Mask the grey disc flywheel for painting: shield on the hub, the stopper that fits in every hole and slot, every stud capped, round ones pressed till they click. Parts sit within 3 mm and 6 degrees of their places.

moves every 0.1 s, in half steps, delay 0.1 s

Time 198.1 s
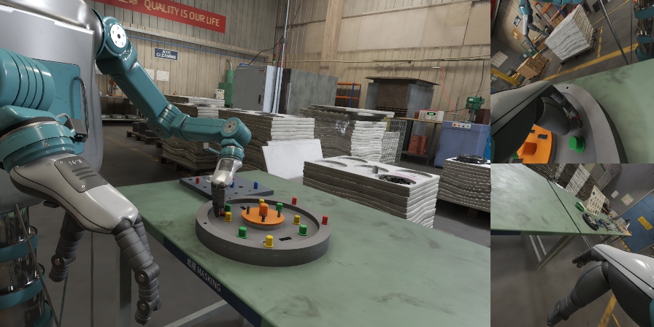C512 R468551321500600500594500467096t515488623i521606624m504606625e385543328 L490575443500600500511500599000t515464624i516442626m506457574e437526506

Lt500498499i500503499
Lt501494498i501506497m500500498
Lt501489496i501508496m500500497
Lt501489496i502509496m500500497
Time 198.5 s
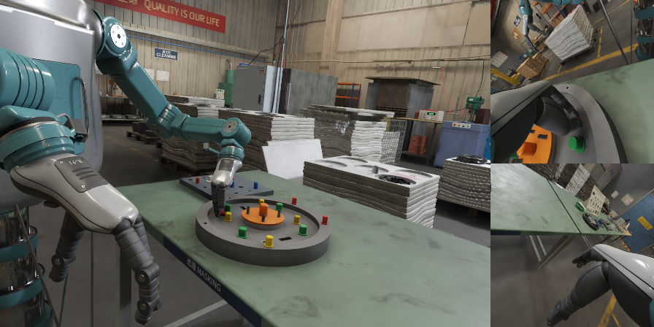C512 R468551321500600500594500467096t515488623i521606624m504606625e385543328 L490575443500600500511500599000t515463624i516444625m506456573e437526506

Lm500500497
Lt501491497i502510497m500500497
Lm500500497
L500500500m500500497
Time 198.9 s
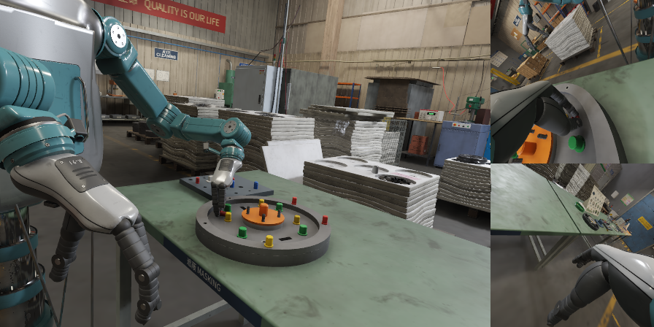C512 R468551321500600500594500467096t515488623i521606624m504606625e385543328 L490575443500600500511500599000t515462624i517444625m506456570e437526506

L500498500
L500488500m500500497
L500470500
L503462508500496500500m500500497
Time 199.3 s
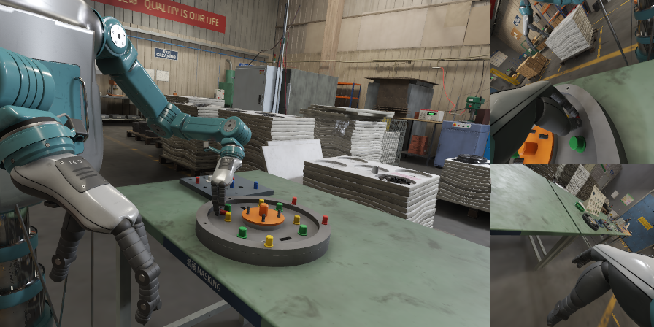C512 R468551321500600500594500467096t515488623i521606624m504606625e385543328 L490574443500600500511500599000t515462624i517444626m506456566e437526506

L506468523500490500500
L510480539500482500500e483490523
L513490547500472500500m500499498
L514498551500464502500
